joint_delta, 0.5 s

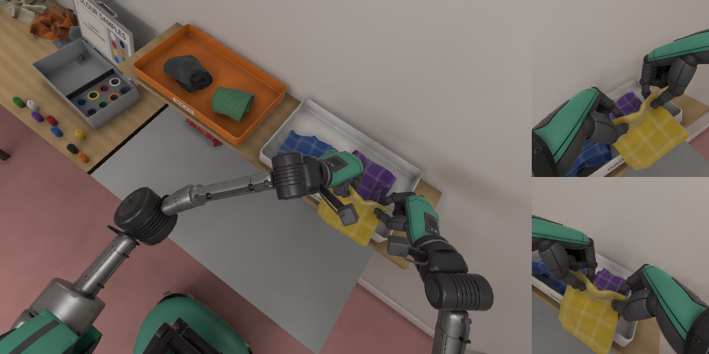R joints 97 41 -52 83 75 -72 33, 644 -144 431, 17 38 -91, 96 16 24, 0, tips 17 40 124, 17 56 125, 6 45 63, -10 43 56, -22 42 51. L joints 95 9 -47 73 50 -78 45, 641 -67 426, 15 -38 -91, -96 18 -23, 0, tips 16 -40 124, 18 -55 125, 7 -45 63, -10 -43 56, -22 -42 51. Torso joints 221. Base. Camera 322 3 978, 38 15 -91, 58 -81 11

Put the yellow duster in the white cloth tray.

R521400468294498553393500t501525488i505475488m500500500r500500500l500500500 L535419503255510603379500t502475488i504527486m500500500r500500500l500500500 B500500500
